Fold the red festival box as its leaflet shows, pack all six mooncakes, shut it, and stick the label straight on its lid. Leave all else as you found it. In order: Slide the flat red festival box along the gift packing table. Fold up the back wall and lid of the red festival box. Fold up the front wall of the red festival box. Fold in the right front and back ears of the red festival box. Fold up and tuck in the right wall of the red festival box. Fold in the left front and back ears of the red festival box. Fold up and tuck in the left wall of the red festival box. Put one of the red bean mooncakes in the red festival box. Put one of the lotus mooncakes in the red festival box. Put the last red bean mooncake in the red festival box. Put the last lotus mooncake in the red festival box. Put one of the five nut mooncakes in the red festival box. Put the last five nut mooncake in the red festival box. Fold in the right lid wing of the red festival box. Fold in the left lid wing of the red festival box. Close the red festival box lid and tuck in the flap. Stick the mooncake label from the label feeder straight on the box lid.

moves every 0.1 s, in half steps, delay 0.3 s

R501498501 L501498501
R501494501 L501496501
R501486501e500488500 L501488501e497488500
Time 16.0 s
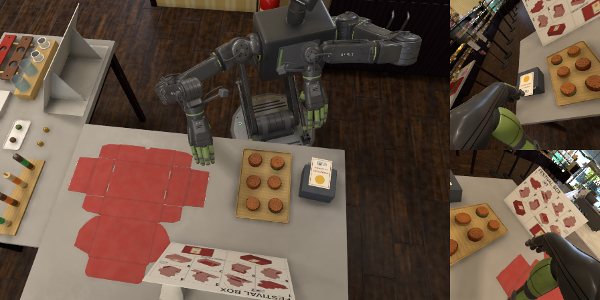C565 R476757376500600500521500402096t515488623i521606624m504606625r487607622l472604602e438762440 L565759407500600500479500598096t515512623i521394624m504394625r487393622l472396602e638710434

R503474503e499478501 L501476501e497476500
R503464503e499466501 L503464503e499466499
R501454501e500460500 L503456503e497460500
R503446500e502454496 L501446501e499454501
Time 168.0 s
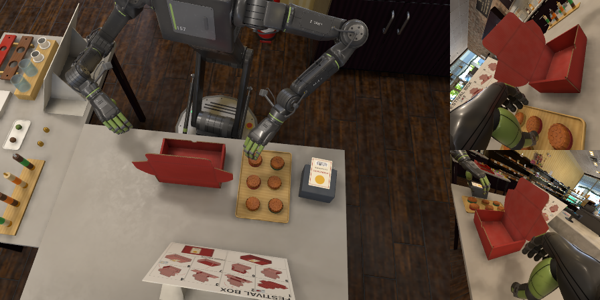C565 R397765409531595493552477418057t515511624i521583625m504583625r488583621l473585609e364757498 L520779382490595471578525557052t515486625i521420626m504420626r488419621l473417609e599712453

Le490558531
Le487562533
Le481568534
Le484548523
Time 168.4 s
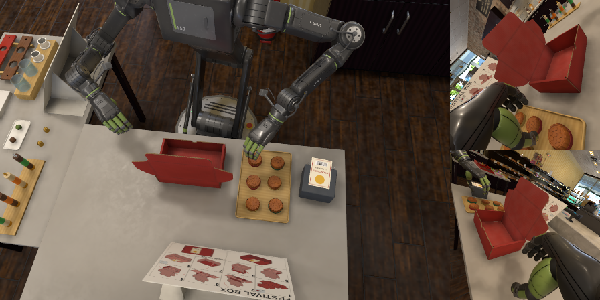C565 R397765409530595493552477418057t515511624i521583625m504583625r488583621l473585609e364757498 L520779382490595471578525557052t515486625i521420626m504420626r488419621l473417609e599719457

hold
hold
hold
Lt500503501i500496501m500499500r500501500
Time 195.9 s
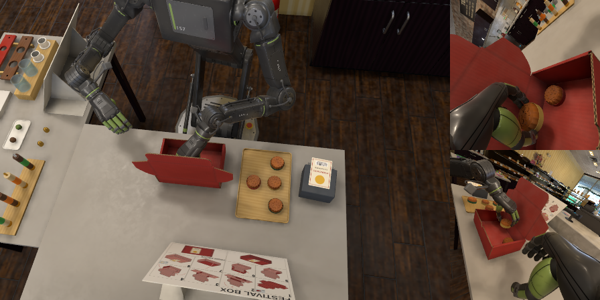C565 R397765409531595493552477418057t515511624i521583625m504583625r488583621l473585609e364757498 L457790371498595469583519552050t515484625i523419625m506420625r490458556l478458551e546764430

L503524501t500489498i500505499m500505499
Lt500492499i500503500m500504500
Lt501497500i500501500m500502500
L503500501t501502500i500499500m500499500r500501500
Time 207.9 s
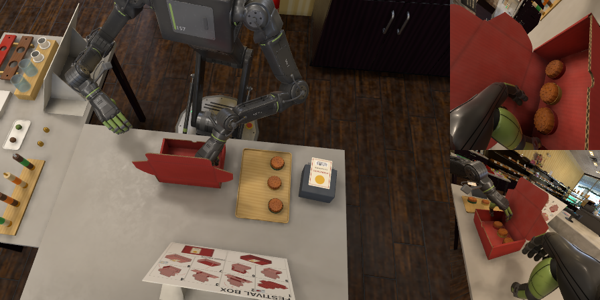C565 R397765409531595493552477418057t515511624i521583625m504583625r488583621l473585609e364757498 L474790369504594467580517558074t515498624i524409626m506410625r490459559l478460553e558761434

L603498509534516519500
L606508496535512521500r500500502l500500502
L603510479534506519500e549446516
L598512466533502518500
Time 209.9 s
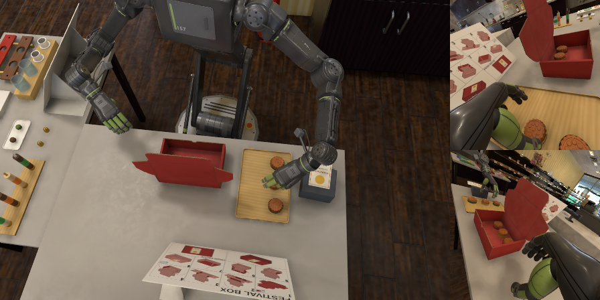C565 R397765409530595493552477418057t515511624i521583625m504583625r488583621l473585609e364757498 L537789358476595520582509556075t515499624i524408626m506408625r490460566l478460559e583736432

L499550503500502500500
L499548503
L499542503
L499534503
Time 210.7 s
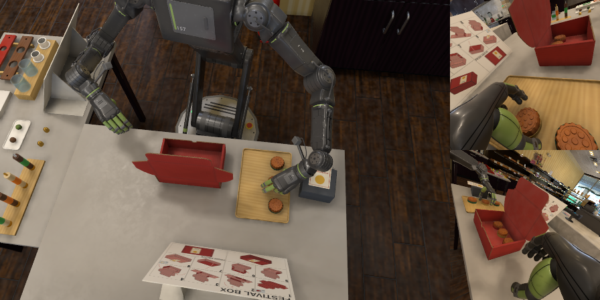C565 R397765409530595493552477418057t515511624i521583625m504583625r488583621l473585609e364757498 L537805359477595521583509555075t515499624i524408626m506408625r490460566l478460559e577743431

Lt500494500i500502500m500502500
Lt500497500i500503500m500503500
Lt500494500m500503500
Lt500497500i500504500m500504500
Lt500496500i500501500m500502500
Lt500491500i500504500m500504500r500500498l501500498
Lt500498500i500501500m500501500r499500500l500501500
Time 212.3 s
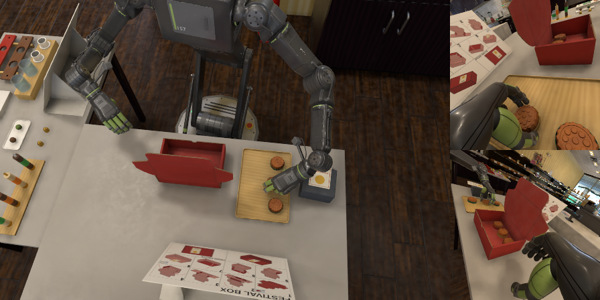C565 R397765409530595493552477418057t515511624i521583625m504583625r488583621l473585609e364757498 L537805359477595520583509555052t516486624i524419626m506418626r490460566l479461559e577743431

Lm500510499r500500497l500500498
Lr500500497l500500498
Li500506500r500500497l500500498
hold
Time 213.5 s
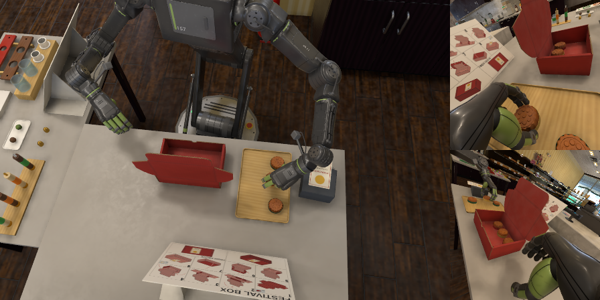C565 R398765409530595493552477418057t515511624i521583625m504583625r488583621l473585609e364757498 L534793360477595520583508555049t515484624i524421625m506419625r490459557l478459552e581738433

L405472544502498499500
L404474542503496501500
L404476542503496501500
L404478542
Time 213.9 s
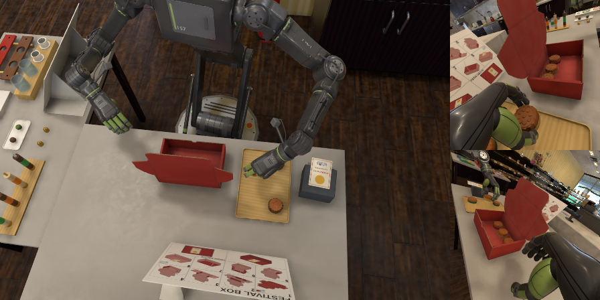C565 R397765409531595493552477418057t515511624i521583625m504583625r488583621l473585609e364757498 L516785368478595521582507557049t515484624i524421625m506419625r490457556l478458551e584735435

L402478543500496500500
L402482539498496501500
L403486536498496504500
L401490533496498505500
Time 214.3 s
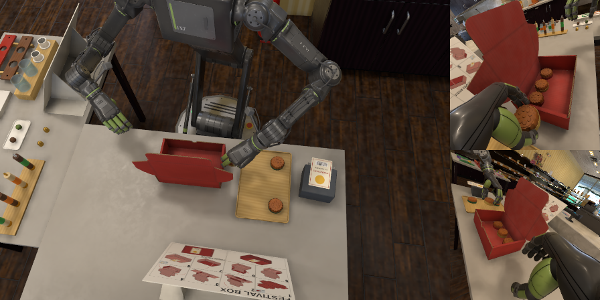C565 R397765409530595493552477418057t515511624i521583625m504583625r488583621l473585609e364757498 L496781376478595521581506559049t515484624i524421625m506419625r490457556l478458551e581738432

L399494529
L400496526497502502500
L399498525498504501500
L398498523498506501500
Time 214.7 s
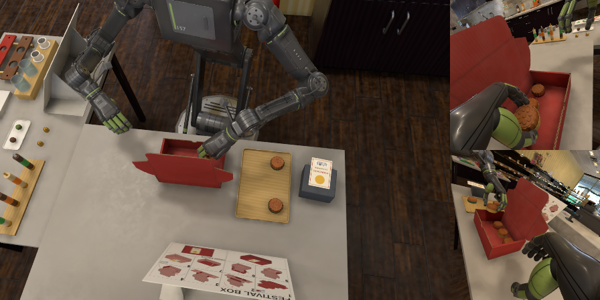C565 R397765409530595493552477418057t515511624i521583625m504583625r488583621l473585609e364757498 L471778384475595519579509560049t515484624i524421625m506419625r490457556l478458551e567748426

L403502520498506501500
L426518516498504501500
L450530510498504501500
L478522506
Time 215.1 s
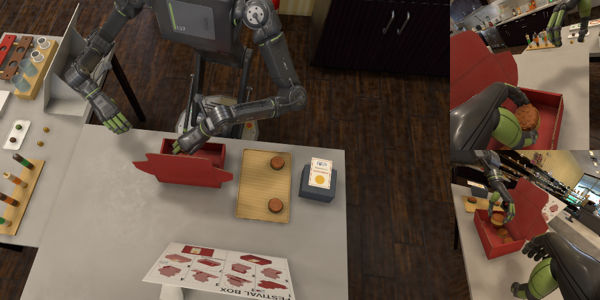C565 R397765409531595493552477418057t515511624i521583625m504583625r488583621l473585609e364757498 L451778388475595519581510558049t515484624i524421625m506419625r490457556l478458551e553754421

hold
hold
hold
L501498502
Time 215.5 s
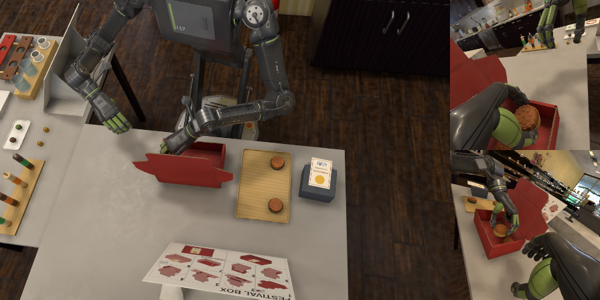C565 R397765409531595493552477418057t515511624i521583625m504583625r488583621l473585609e364757499 L442783390476595519583510556049t515484624i524421625m506419625r490457556l478458551e543758420

hold
L501516502
L503546501
L501568502501500502500
L501572502t501486498l500500499
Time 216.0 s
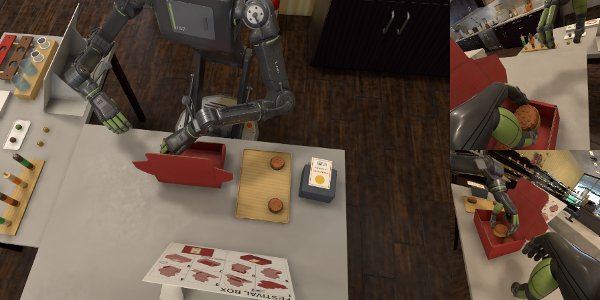C565 R397765409531595493552477418057t515511624i521583625m504583625r488583621l473585609e364757499 L442783390476595519582510556049t515484624i524421625m506419625r490457556l478458551e543758420

L503566501
L502552499500498500500
L500534500t500493499i500503500m500505499
L501514502t499500500i500501500m500500501l500500501
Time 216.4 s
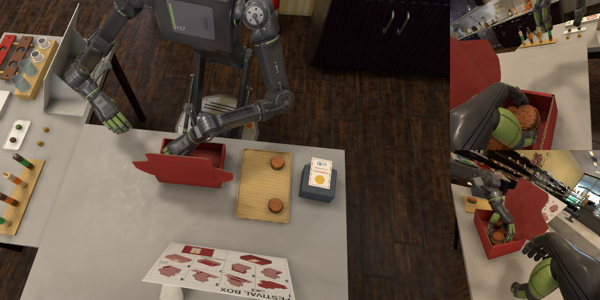C565 R397765409531595493552477418057t515511624i521583625m504583625r488583621l473585609e364757499 L442796390475595519583510555049t515484624i524421625m506419625r490457556l478458551e543761424

Lt500501500i500498500m500498500
hold
Lt500501500i500498500m500498500
Lt500502500i500498500m500498500
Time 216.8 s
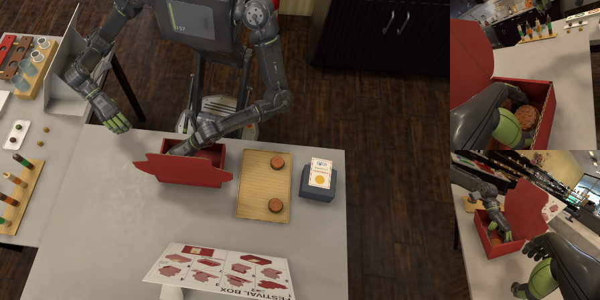C565 R397765409531595493552477418057t515511624i521583625m504583625r488583621l473585609e364757499 L442804390475595519582510556051t515486624i524421626m506419626r490457556l478458551e542763427

Lt500504500i500496500m500496500
Lt500504500i500497500m500499500r500501502l501500501
Lr500502506l501503503
Lr500501504l501501503
Lr500503504l501501506
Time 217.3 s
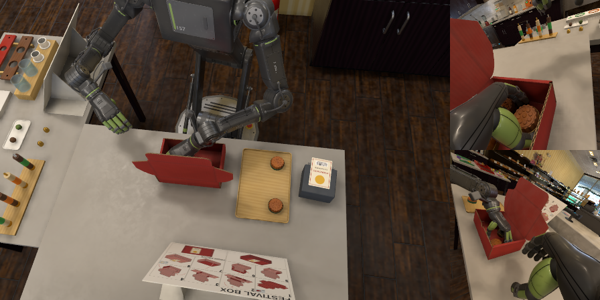C565 R397765409531595493552477418057t515511624i521583625m504583625r488583621l473585609e364757499 L442804390475595519582510556059t515489624i524416626m506414626r490457556l478458551e542763427

Lr500502504
Lr500501505l500501504
hold
hold
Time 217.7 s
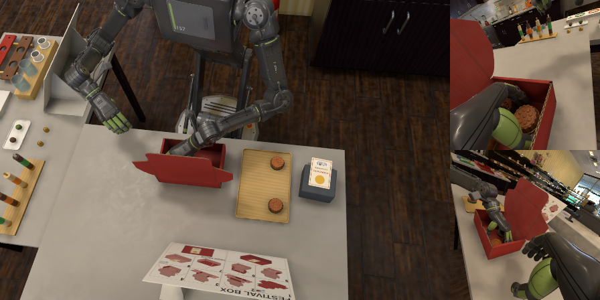C565 R397765409531595493552477418057t515511624i521583625m504583625r488583621l473585609e364757499 L442804390475595519582510556061t515491624i524415626m506415626r490460562l479460557e542763427

L502464503
L502428503t500506500i500494500m500494500
L505402501t500508500i500492500m500493500
L513396502503498498500i500494500
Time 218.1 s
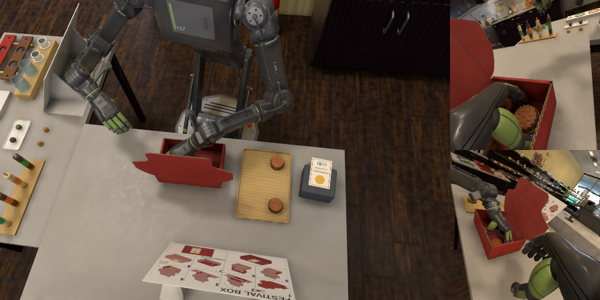C565 R397765409531595493552477418057t515511624i521583625m504583625r488583621l473585609e364757499 L442804390475595519582510556061t515491624i524415626m506415626r490460566l478461559e542763427

L540404497512490493500
L568420493521480488500
L586434489526476485500
L597444487528476484500
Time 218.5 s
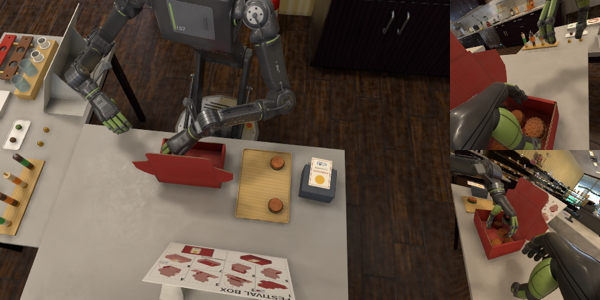C565 R397765409531595493552477418057t515511624i521583625m504583625r488583621l473585609e364757499 L444784390476595520581508558075t515498624i524408626m506408626r490460566l478461559e544759422

L603456486523480489500
L605464485518486494500
L609474485510492501500
L610482486501498506500
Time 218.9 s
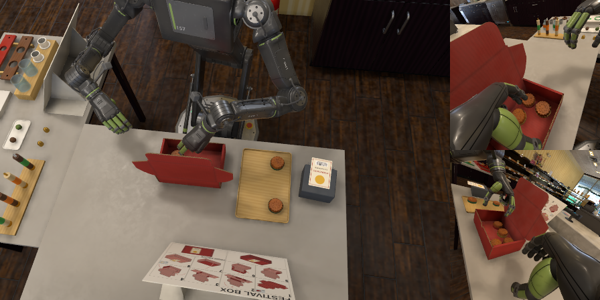C565 R397765409531595493552477418057t515511624i521583625m504583625r488583621l473585609e364757499 L463770388481592533570489571076t515499624i524408626m506408626r490460566l478461559e553751418

L610492486494502513500
L610498486489506516500
L610504486486508515500
L609510487484508512500
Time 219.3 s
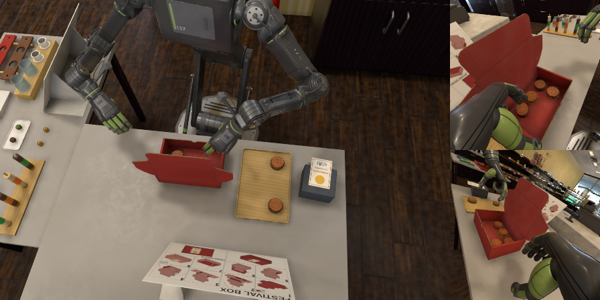C565 R397765409531595493552477418057t515511624i521583625m504583625r488583621l473585609e364757499 L486765384477590536566487574076t515499624i524408626m506408626r490460566l478461559e571743424

L604518488482510506500
L601526490481512499500
L596536494481512488500
L594544498482512478500
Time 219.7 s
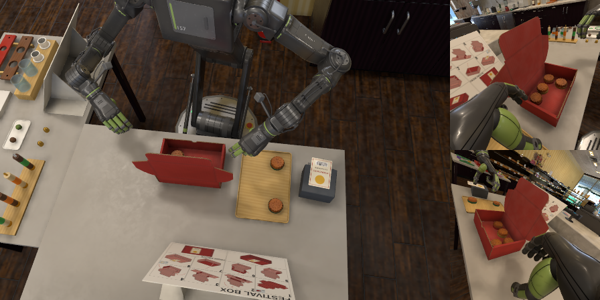C565 R397765409531595493552477418057t515511624i521583625m504583625r488583621l473585609e364757499 L510767381469591528571502571076t515499624i524408626m506408626r490460566l478461559e589732439

L591550500481514472500
L582558501481514467500
L558564503487510473500
L533562501491506484500
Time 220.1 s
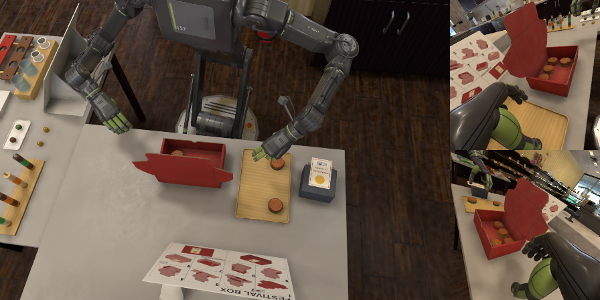C565 R397765409531595493552477418057t515511624i521583625m504583625r488583621l473585609e364757498 L531776379481597517577504563076t515499624i524408626m506408626r490460566l478461559e595725449

L514540501496502493500
hold
hold
hold
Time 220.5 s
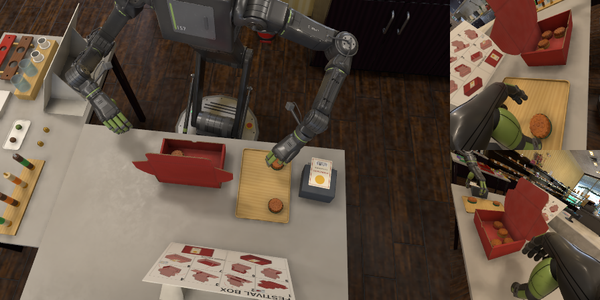C565 R397765409531595493552477418057t515511624i521583625m504583625r488583621l473585609e364757498 L543789379497600509581497558076t515499624i524408626m506408626r490460566l478461559e596727453

hold
L499498503
hold
L498498504
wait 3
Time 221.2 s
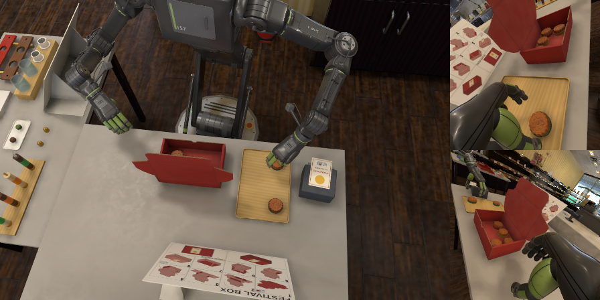C565 R397765409530595493552477418057t515511624i521583625m504583625r488583621l473585609e364757498 L543790379498600509581496558076t515499624i524408626m506408626r490460566l478461559e595727453

L499520503
L499542503
L500550500
L500546500
L501540502
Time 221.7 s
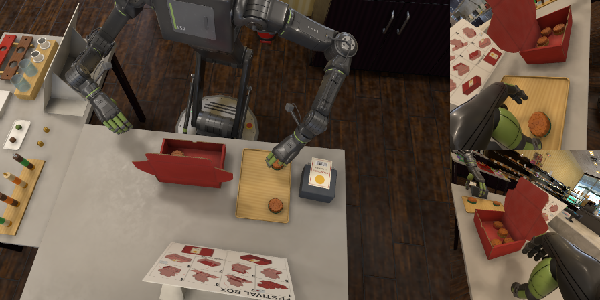C565 R397765409530595493552477418057t515511624i521583625m504583625r488583621l473585609e364757498 L543791379498600509581496558076t515499624i524408626m506408626r490460566l478461559e595728453

L501532502
L499518503
hold
hold
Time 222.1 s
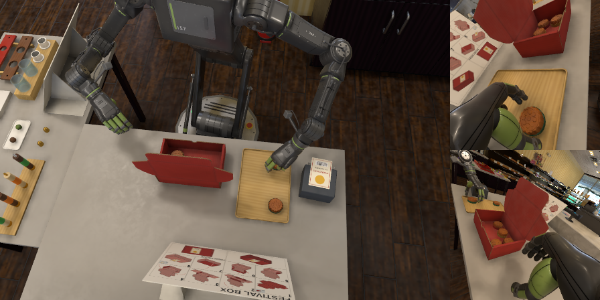C565 R397765409530595493552477418057t515511624i521583625m504583625r488583621l473585609e364757498 L543802379498600509581496558076t515499624i524408626m506408626r490460566l478461559e592734453

Lt500497500i500503500m500503500
Lt500495500i500501500m500502499
Lt500497500i500502500m500502500
Lt500494500i500502500m500502500
Lt499497500i500504500m500504500
Li500501500m500501500
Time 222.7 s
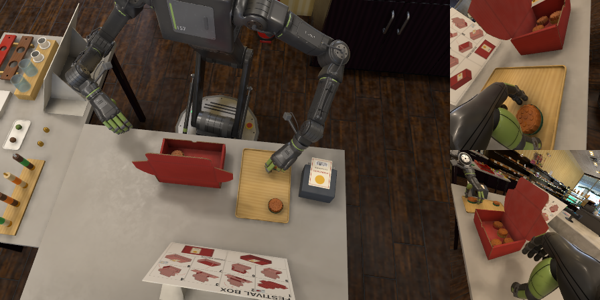C565 R397765409530595493552477418057t515511624i521583625m504583625r488583621l473585609e364757498 L543805379498600509581496558070t516496624i524410626m506410625r490460566l478461559e591736453

Lt500493500i499503500m500504500r500500499l501500499
Lt500498500i500501500m500501500r500500501l501500500
Lt500493500i500504500m500504500r500500499l500500499
Lt500499500i501500500m500501500r500500501l500500501
Lt500495500i500502500m500503500r500500499l500499500
Lt500502500i500502500m500501500r500500501l500500501
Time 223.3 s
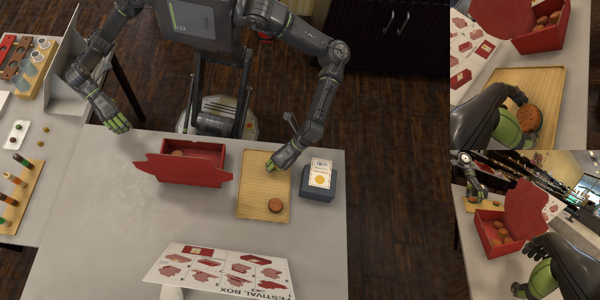C565 R397765409531595493552477418057t515511624i521583625m504583625r488583621l473585609e364757498 L543805379498600509581496558060t515489624i524414626m506415625r490460566l479461559e591736453

Lt500499500i500505500m500504500
hold
Lt500495500i500501500r500500499l501500499
Lt501489499i499503500m500504499r500500497l501500497
Lt501484498i499505500m500506499
Lt501486498m500507498r500500497l501500497
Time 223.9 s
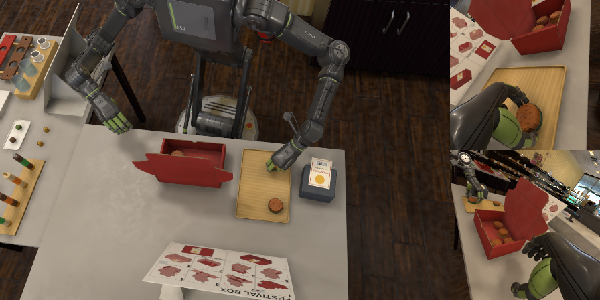C565 R397765409531595493552477418057t515511624i521583625m504583625r488583621l473585609e364757498 L543805379498600509581496558053t515487625i524419626m506419626r490460566l478461560e591736453

Lt500486498i499508499m500509498r500500497
Lr500500497l501500498
Lr500500497l500500498
Lr500500497l500500498
hold
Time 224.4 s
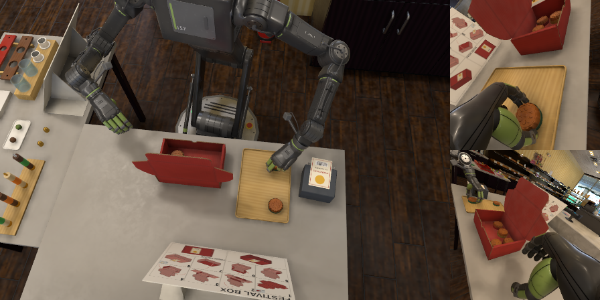C565 R397765409530595493552477418057t515511624i521583625m504583625r488583621l473585609e364757498 L543805379498600509581496558050t515484624i524419626m506419625r490460562l479461556e591736453

L498492501r500499498l500499498
L498470501
L497446502
L482430506500498500500r499499499l500499499
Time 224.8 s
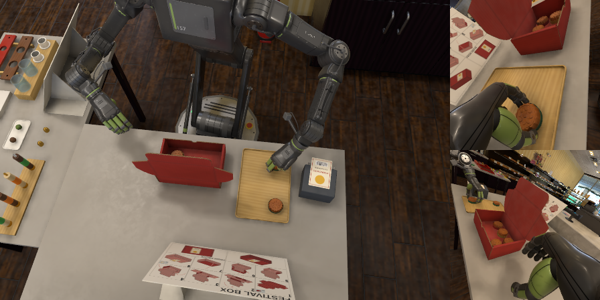C565 R397765409530595493552477418057t515511624i521583625m504583625r488583621l473585609e364757498 L543805379498600509581496558050t515484624i524420625m506420625r490460559l479461553e591736453

L462428506
L435444508503496501500
L413460507504494502500r500499499l500499499
L403470508504494502500
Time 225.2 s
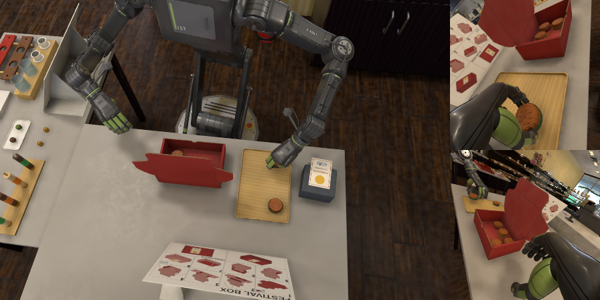C565 R397765409530595493552477418057t515511624i521583625m504583625r488583621l473585609e364757498 L542795379498600509581497559049t515484624i524420625m506420625r490459557l479460552e594730453

L401474509503494501500
L401476509501496502500
L401476509501496502500
L399478510502498499500
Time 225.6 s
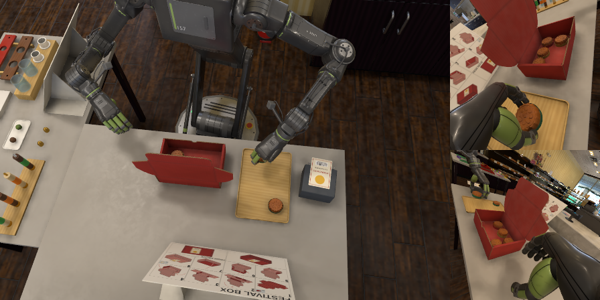C565 R397765409530595493552477418057t515511624i521583625m504583625r488583621l473585609e364757498 L525786380496599511579496561049t515484624i524420625m506420625r490458556l478458551e592730447

L399482510
L399484510501502497500
L399486513501504497500
L400488515497504499500
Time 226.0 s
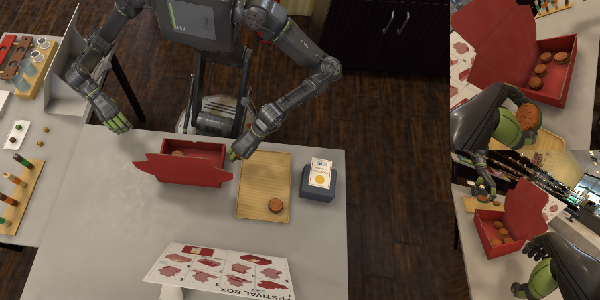C565 R397765409530595493552477418057t515511624i521583625m504583625r488583621l473585609e364757498 L503781382496599512577495563049t515484624i524420625m506420625r490458556l478458551e581742437

L401492516496504500500
L401494516496506500500
L405498516496506500500
L426514513497504502500
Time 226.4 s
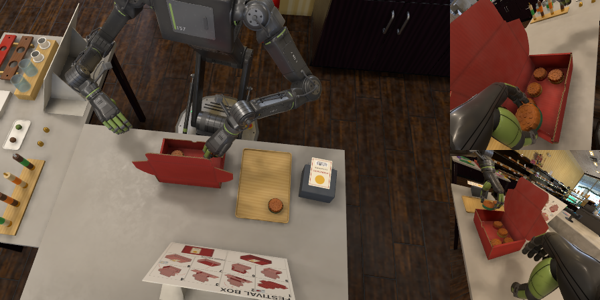C565 R397765409530595493552477418057t515511624i521583625m504583625r488583621l473585609e364757498 L481779384498599513578494562049t515484624i524420625m506420625r490458556l478458551e564751427

L452528509
L480522505498502501500
hold
hold
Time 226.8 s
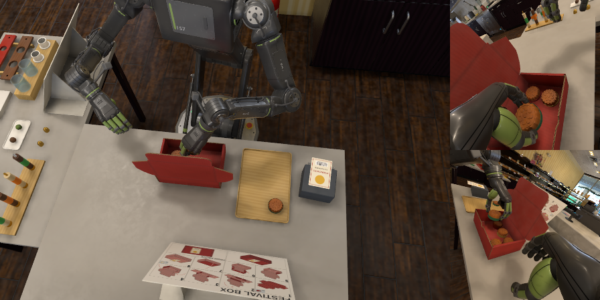C565 R397765409531595493552477418057t515511624i521583625m504583625r488583621l473585609e364757499 L461780386499599510581495559049t515484624i524420625m506420625r490458556l478458551e548757421

hold
hold
L501498502
L503500501
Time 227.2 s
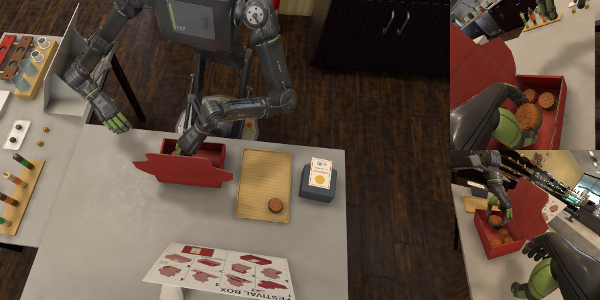C565 R397765409531595493552477418057t515511624i521583625m504583625r488583621l473585609e364757499 L458783387498600509581496558049t515484624i524420625m506420625r490458556l478458551e546758422

hold
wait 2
L503530501
L503562501
L504574502501500502500
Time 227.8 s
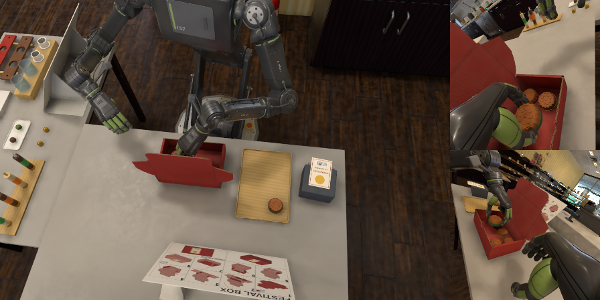C565 R397765409531595493552477418057t515511624i521583625m504583625r488583621l473585609e364757499 L458783387498600509581496558049t515484624i524420625m506420625r490458556l478458551e546758422

L502570503
L501560502
L501546502t500489498i500505499m500506499r500499500
L501522502t500496500i500502500m500502500
